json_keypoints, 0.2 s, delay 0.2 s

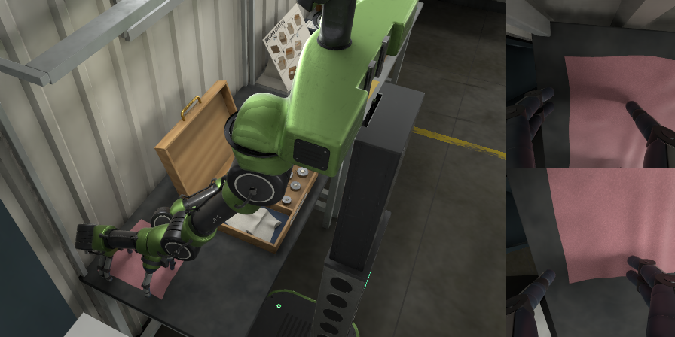R 438 251 33, 0 6 -100, 0 -100 -6, 104, tips 0 -61 146, 12 60 147, -12 59 147. L 596 260 30, 0 5 -100, 0 -100 -5, 104, tips 0 61 146, 12 -60 147, -12 -61 147. Base. Camera -180 788 1357, 31 -62 -73, -89 -45 0
{"right": {"points": [437.1, 243.6, 152.7, 437.6, 312.4, 36.6, 437.8, 188.9, 29.3], "thumb": [0.0, -61.1, 145.8], "index": [11.5, 60.2, 146.9], "middle": [-11.5, 59.4, 146.7]}, "left": {"points": [596.6, 253.9, 149.6, 596.3, 198.5, 26.4, 596.4, 322.3, 33.2], "thumb": [0.0, 60.8, 146.0], "index": [11.5, -60.1, 146.6], "middle": [-11.5, -60.5, 146.7]}, "base": [0.0, 0.0, 0.000]}

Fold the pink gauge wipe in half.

{"right": {"points": [444.9, 191.2, 150.6, 445.7, 255.7, 31.8, 445.9, 131.2, 29.5], "thumb": [0.0, -61.3, 145.8], "index": [11.5, 60.7, 146.9], "middle": [-11.5, 59.6, 146.7]}, "left": {"points": [599.7, 198.6, 148.8, 599.9, 138.6, 27.7, 599.0, 262.9, 29.9], "thumb": [0.0, 61.2, 145.9], "index": [11.5, -61.0, 146.8], "middle": [-11.5, -60.9, 146.7]}}
